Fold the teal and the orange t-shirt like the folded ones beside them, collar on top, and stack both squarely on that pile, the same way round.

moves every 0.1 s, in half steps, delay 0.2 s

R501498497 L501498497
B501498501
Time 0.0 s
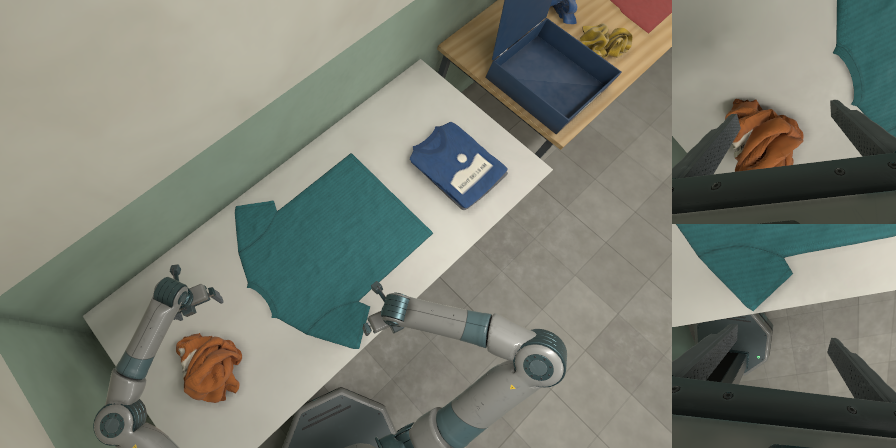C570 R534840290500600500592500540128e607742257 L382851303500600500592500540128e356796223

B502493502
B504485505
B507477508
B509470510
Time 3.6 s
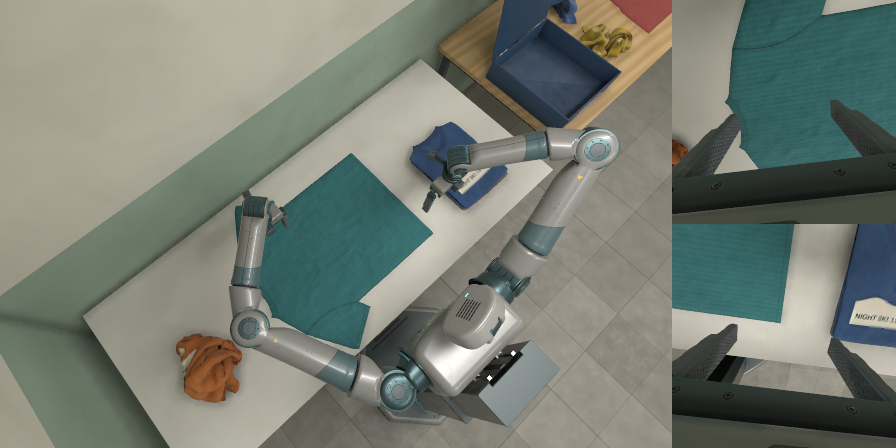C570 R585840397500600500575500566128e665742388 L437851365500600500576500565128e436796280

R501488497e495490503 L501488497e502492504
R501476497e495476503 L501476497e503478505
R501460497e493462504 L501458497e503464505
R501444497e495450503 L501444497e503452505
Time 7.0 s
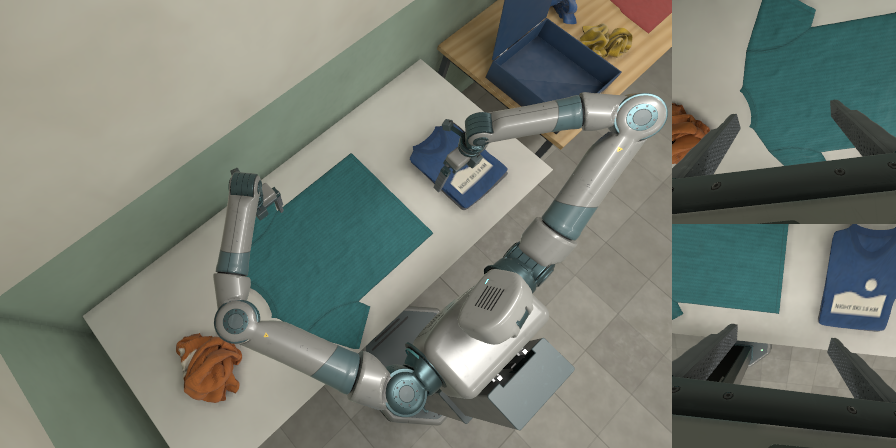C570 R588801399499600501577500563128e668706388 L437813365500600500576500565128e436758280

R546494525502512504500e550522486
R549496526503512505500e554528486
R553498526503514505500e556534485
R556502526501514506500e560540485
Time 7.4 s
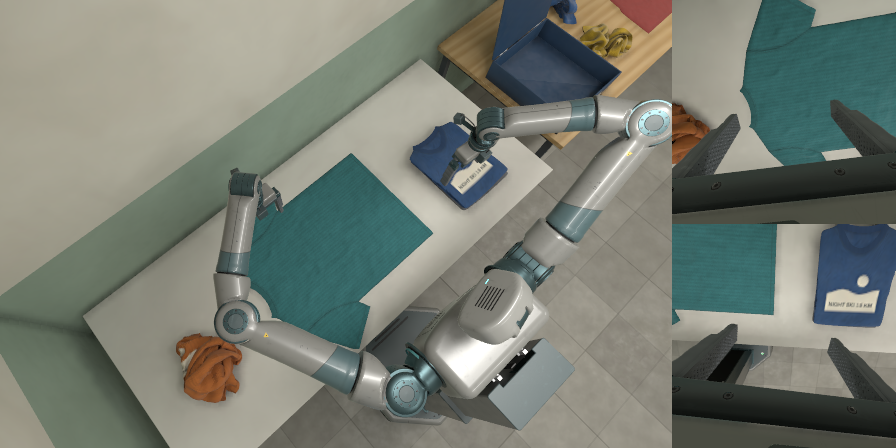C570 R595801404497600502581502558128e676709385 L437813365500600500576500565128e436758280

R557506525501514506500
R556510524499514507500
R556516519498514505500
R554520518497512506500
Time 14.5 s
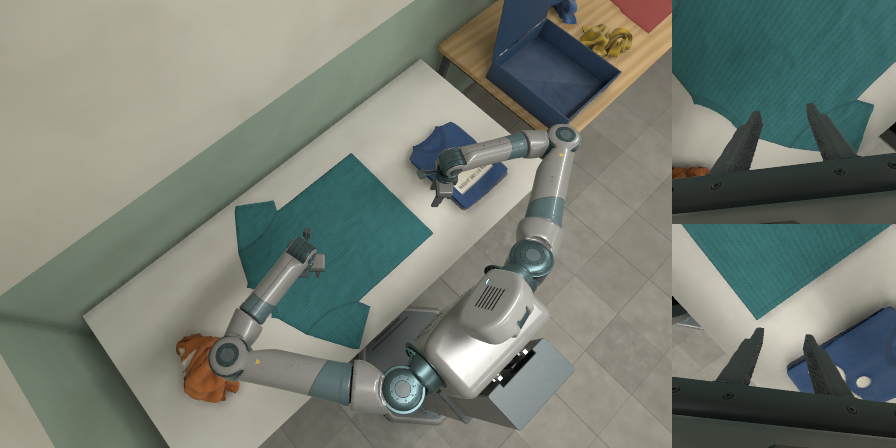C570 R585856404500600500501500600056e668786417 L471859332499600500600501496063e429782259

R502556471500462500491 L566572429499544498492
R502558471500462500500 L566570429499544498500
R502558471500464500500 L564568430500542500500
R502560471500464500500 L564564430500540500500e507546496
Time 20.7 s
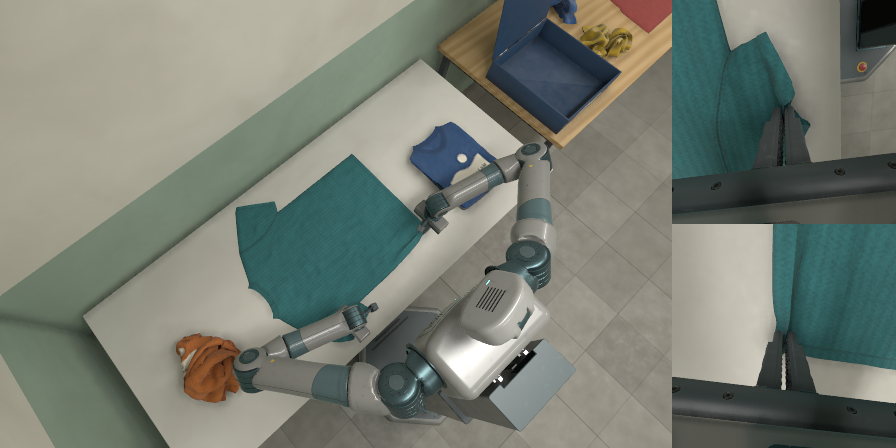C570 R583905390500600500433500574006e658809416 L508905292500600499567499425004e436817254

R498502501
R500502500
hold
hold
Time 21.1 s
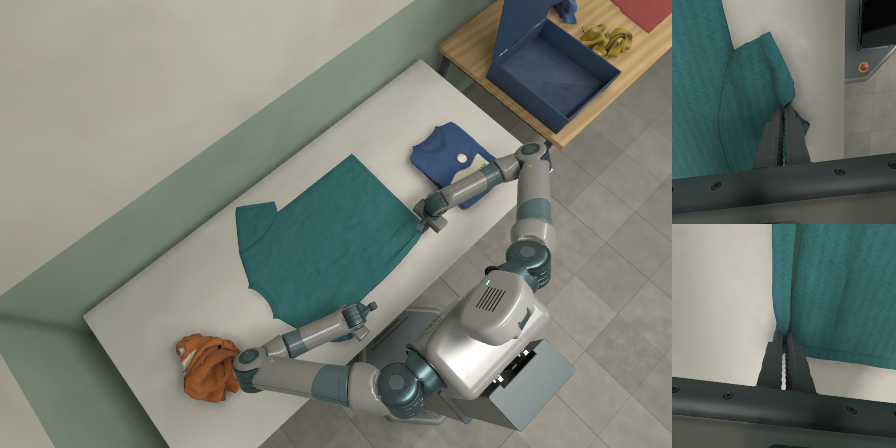C570 R583905391500600500433500574006e658809416 L507905293500600500567500426004e436817254

R500500500 L498498501500500500500
R500498500499500498500 L496494502
R498494501496500497500 L496482505499500498500
R498488501495500496500 L493470508498500496500
R497480504493500495500 L489456513
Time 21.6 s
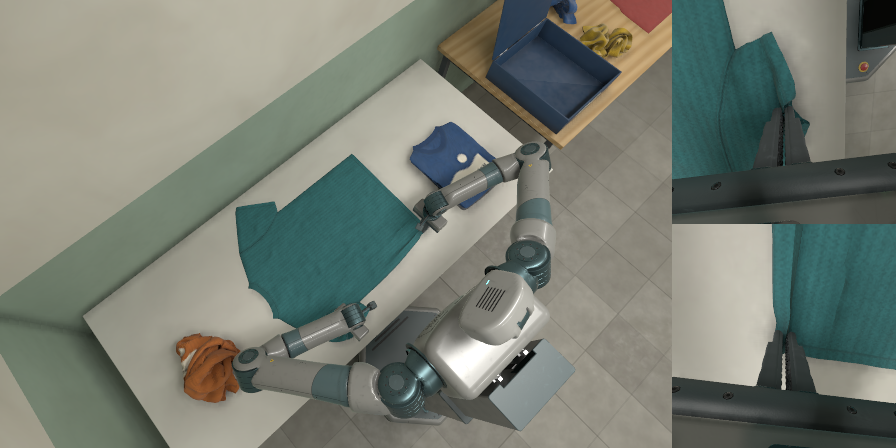C570 R582905391501600500433501574006e658809416 L507905294500600499567499426004e436816254

R496474505491500491500 L485446518495502496500
R492468507488500491500 L478434526494500494500
R490464510487500489500 L470428533493500492500
R486462512486500487500 L463424541493500492500
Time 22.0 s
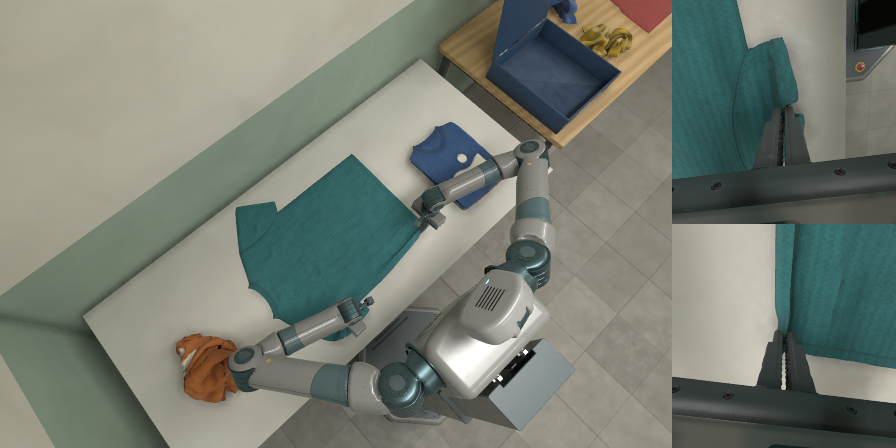C570 R582902392504600495433506574005e656807417 L505898296502600498567497426004e434811255

R485462518485500485500 L459426546492500493500
R483464519483500486500 L456428552492500493500
R480468522483500486500 L453434556492500493500
R479472523485500485500 L449442560492500493500e492438518
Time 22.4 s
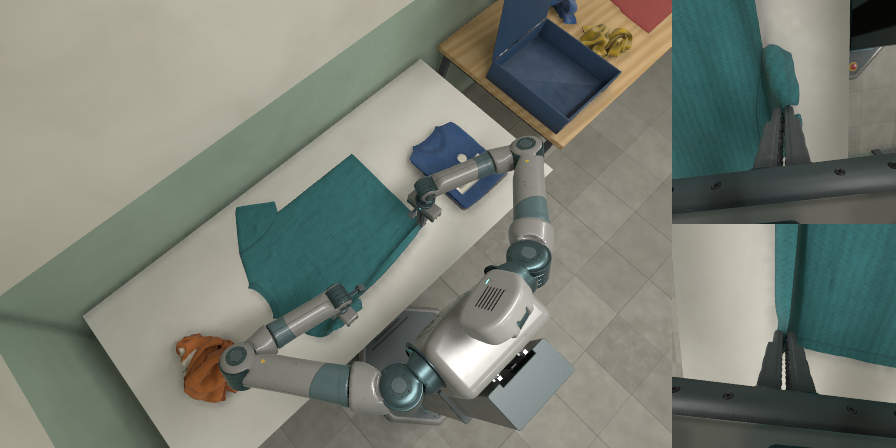C570 R580897395511599488434517573005e652805419 L499886303506600493567491426004e431800255

R477474524485500485500 L446450564492500493500
R475478525486500487500 L443460566492500493500
R474482528486500487500 L442468569492500493500
R475486530486500487500 L440478570493500492500
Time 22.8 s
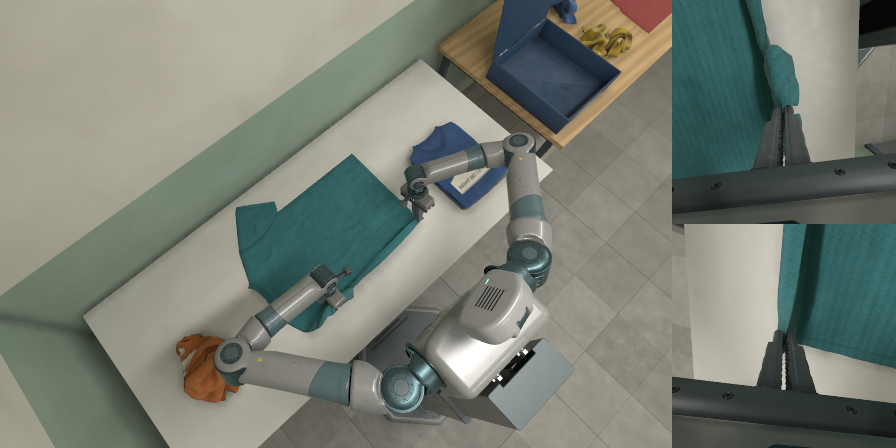C570 R576892399519596479436529571005e645803421 L490877313510599488566484427004e429790258

R475492530486500487500 L440486570493500492500
R475496530486500487500 L440496570493500492500
R474500528486500487500 L440504570492500493500
R476502527486500487500 L441514567492500493500
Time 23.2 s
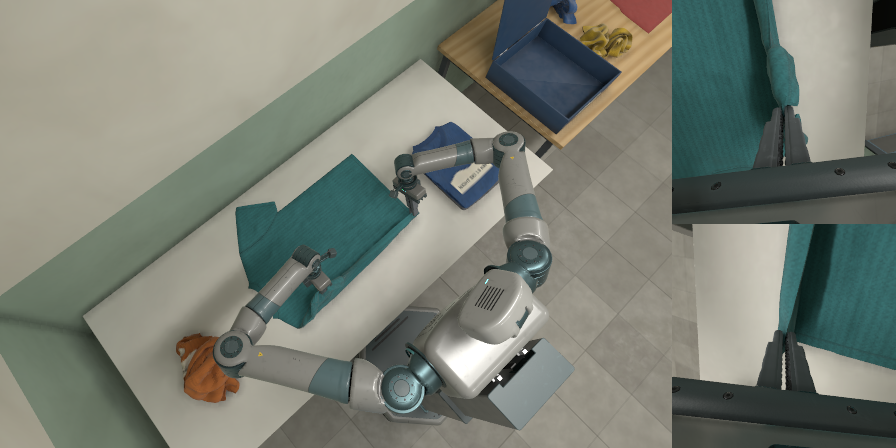C570 R572890404526592471438539568005e637803422 L480874324515597484565478427004e430787262

R476506527486500487500 L443522566492500493500e519512558
R478512526486500487500 L445532562493500495500
R479516523486500487500 L446542560493500495500
R480520522486500487500 L451550557494500494500
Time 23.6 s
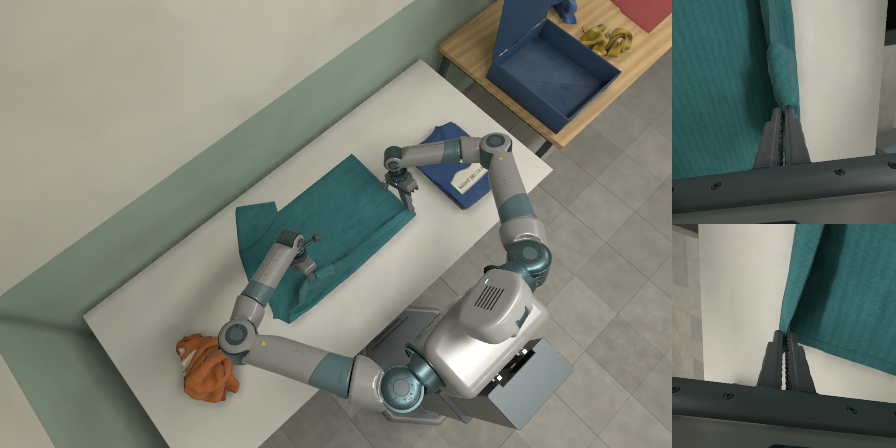C570 R568891409533587463442549565005e627805422 L470876336520596479564471429004e432788270

R481524520486500487500 L454558553494500494500
R485526518485500485500 L458562548494500494500
R487528514486500487500 L461568542493500495500
R490528510487500489500 L469566535493500495500
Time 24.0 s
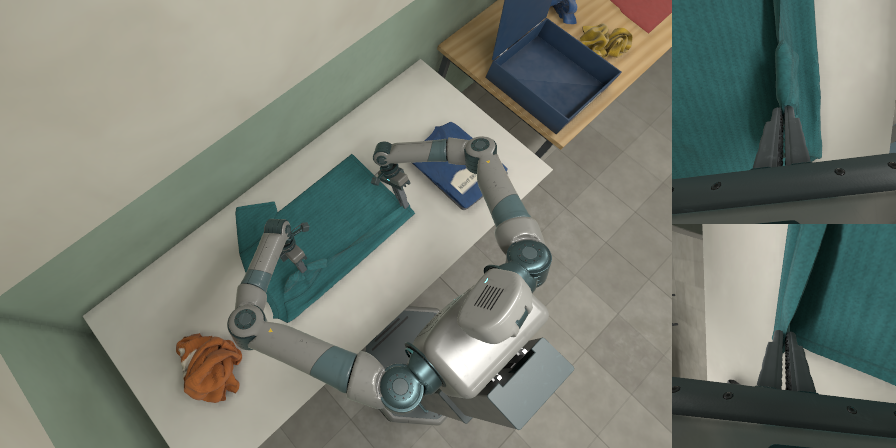C570 R564895413539581456446559560005e616809421 L462885345524594474562465430004e436793280

R493526508490498490500 L476562527494500497500
R496522505491498491500 L481552520496500497500
R496518502493500492500 L487542514496500497500
R500512500494500494500 L491530509
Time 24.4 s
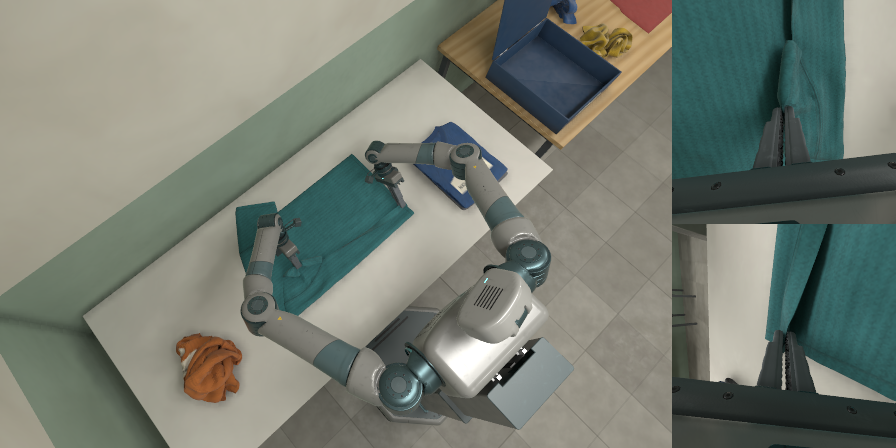C570 R562899415544575450450566556005e605814418 L457894350527592470561460432004e442802290

R499508498 L496520505
L498510501
hold
hold
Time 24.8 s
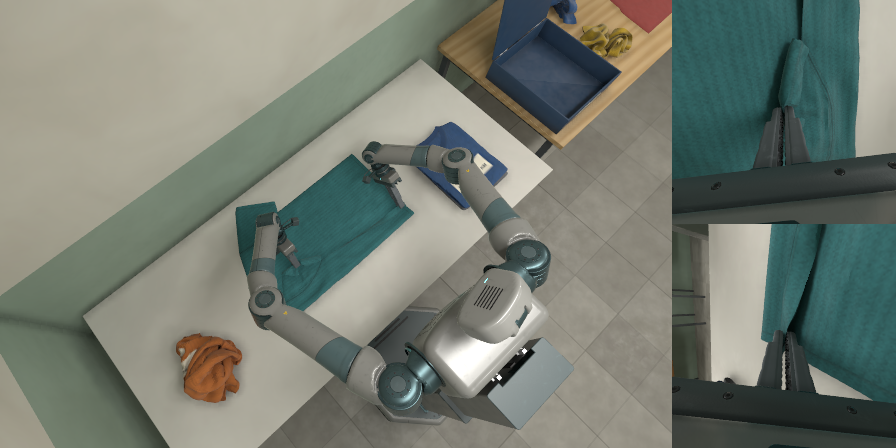C570 R562902415547571447453570553005e599817415 L455901353528591469560458432004e447806295

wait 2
R502498499 L501500497500500500497
R502498499500500500504 L501502497500500500507e508500510
L500502500e509500513
R500498500500500500508 L500502500500500500512
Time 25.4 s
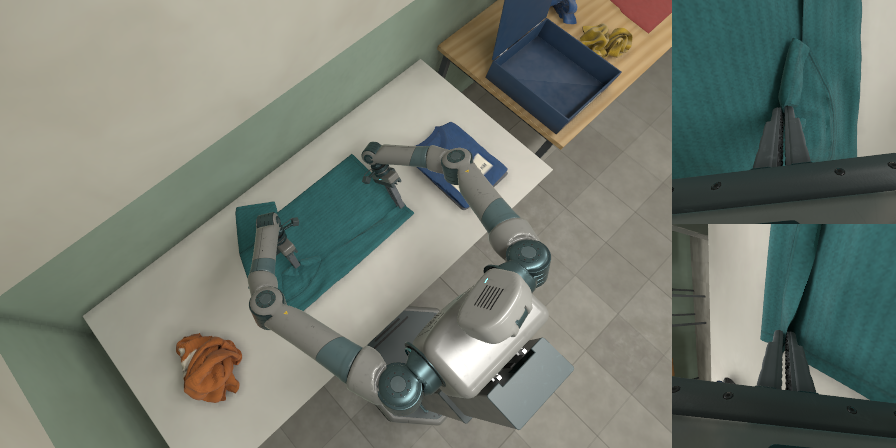C570 R562902415547571448453570553005e599817415 L455901353528591469561458432003e447807295

L499502503
R496500502500500500504 L497502504500500500505
R494500506 L494498506
R490500510500500500504e465498490 L491492509500500500505
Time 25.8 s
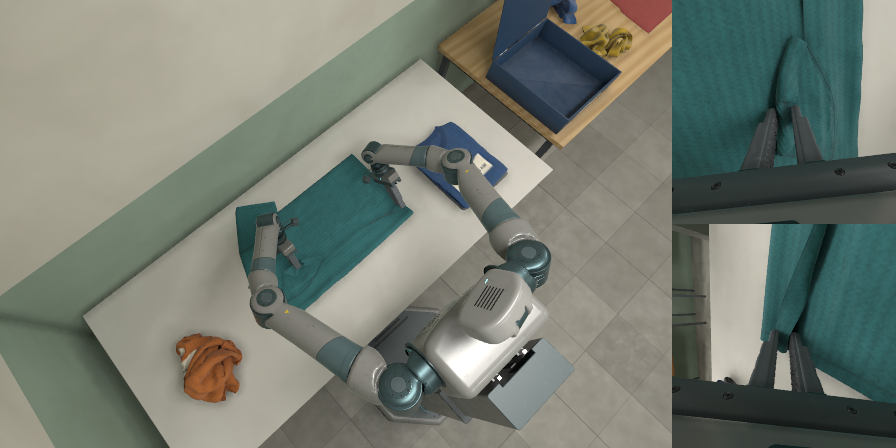C570 R562902415547571447453571553016e598817415 L455902353528591469561458432021e447806296

R485496518 L487486514
R480494522504500503506 L483480519503500501505
R476488527511500508500 L479472523507500505500
R475482530520500516505 L476464527512500509505
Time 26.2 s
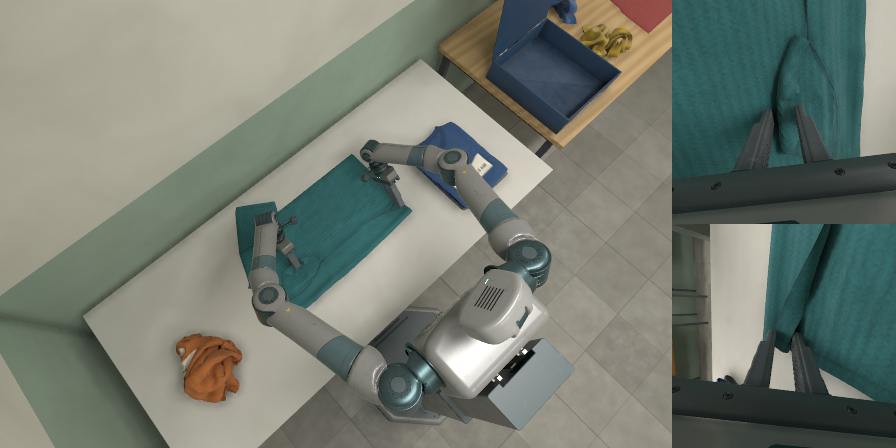C570 R560901417547570447453571552022e595816414 L454901355528591469561458433031e449806298

R470470533527500524500 L470454533516500516500
R469460535532500528504 L466446537520500519505
R466456537533500530500 L465446540522500520500
R464454538535500531500 L463452541522500520500e484458493
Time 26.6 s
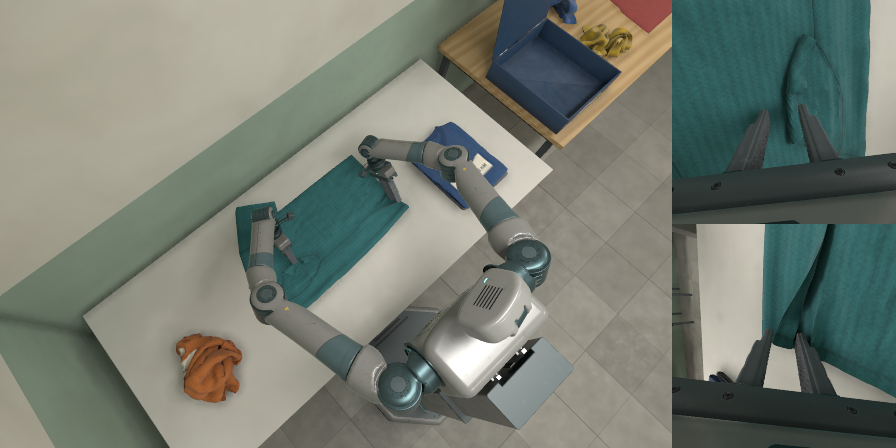C570 R556900421544576452450565557033e597812416 L450897359526593472562462431041e447803298

R464458538535500531500e552452524 L463460541521500518500
R463458541535500531500 L463466541519500517500
R463462541534500532500 L463472541518500515500
R466464542534500532500 L464476538518500515500
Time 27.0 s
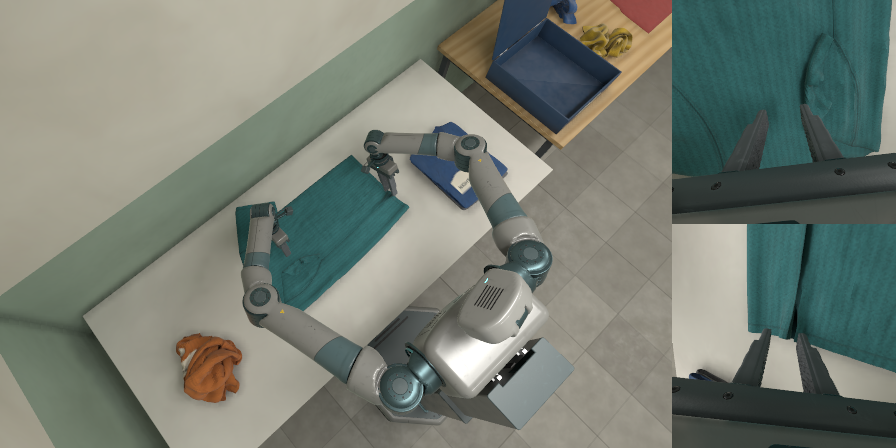C570 R550892429528591470439541568037e608804421 L443889366514598485565480427046e444795295

R468466541533500530500 L465480535517500514500
R468468538530500529500 L467484532516500512500
R475474530524500523500 L474488523512500509500
R484482520516500516500 L482492517508500507500
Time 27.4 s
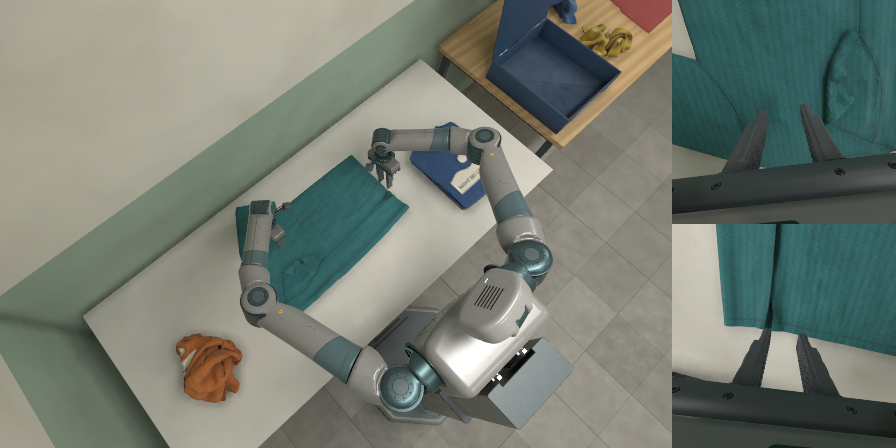C570 R544887436512599488434517573037e617798424 L437885373505600494567492426046e443792295

R490490510509500509500
L495498503504500503500
hold
L499498498
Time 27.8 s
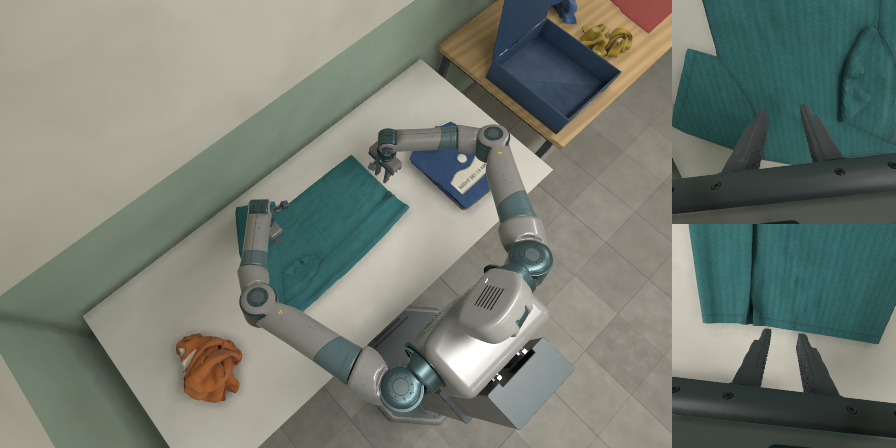C570 R541884440501600499433502574037e622797424 L434884376501600499567499426046e443792295

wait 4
R502498499
hold
hold
B502500500
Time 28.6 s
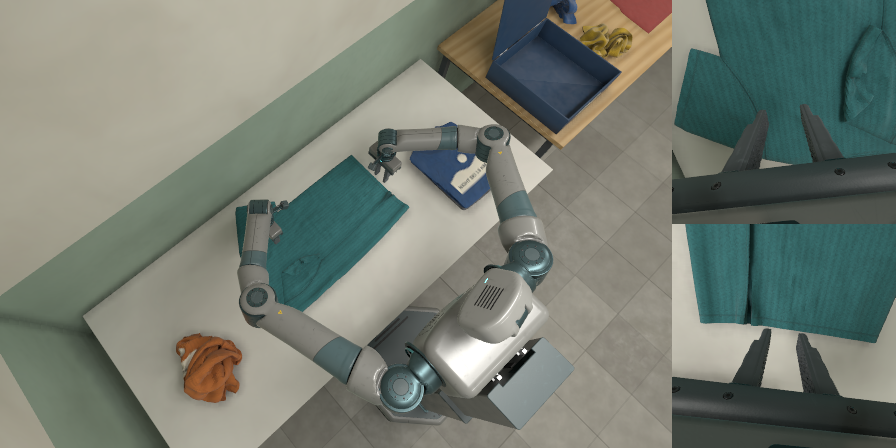C570 R540884440500600500433501574037e622797424 L433884377500600500567500425046e443792295

B509500501
B519500501
B529500502
R496504502 B537500502
B542501503
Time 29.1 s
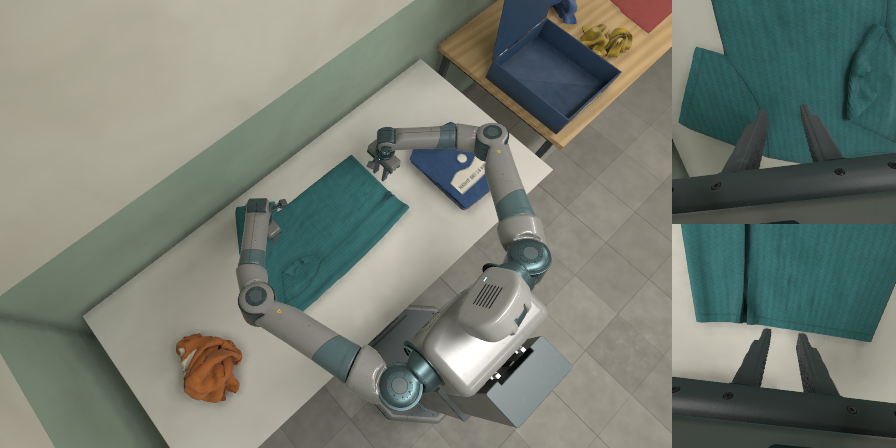C570 R539883442500600500433500574037e619797427 L432883378500600501567500426046e440792298

B544501503
B543500503
B540500502
B536501502
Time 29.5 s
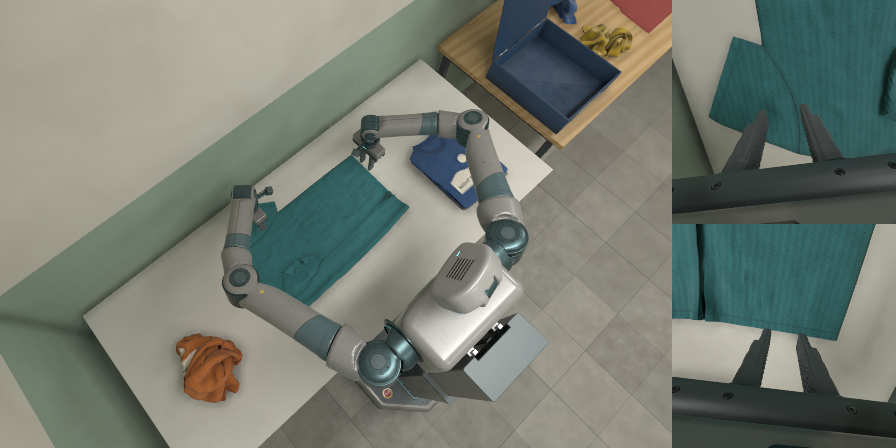C570 R526884455500600499432501574037e606797441 L419884390501600500567500426046e428792310

B530501502
B521500502
B511500501
hold
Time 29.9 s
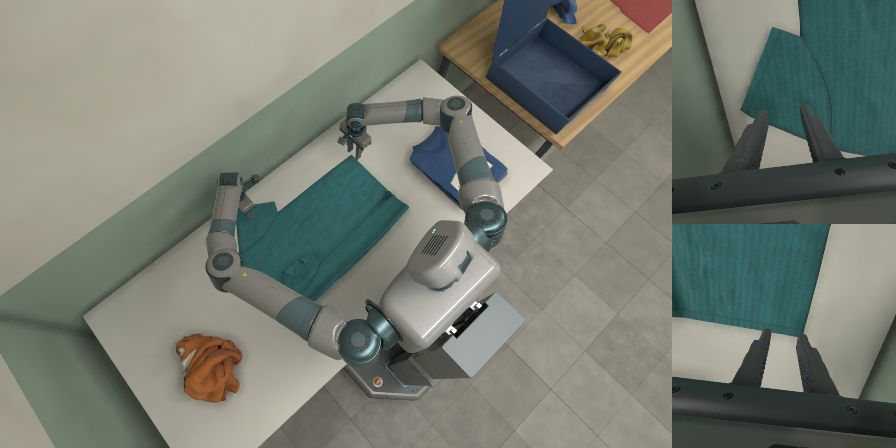C570 R512884468501600500432501573037e595797453 L406884402500600500568500427046e417791320

hold
hold
hold
hold
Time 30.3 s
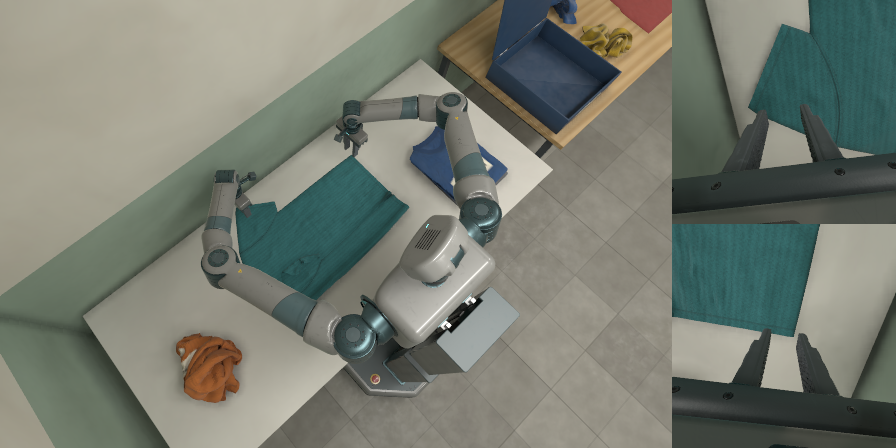C570 R511883469500600500432500573037e593796455 L404883404500600500568500427046e415791322

hold
hold
hold
hold
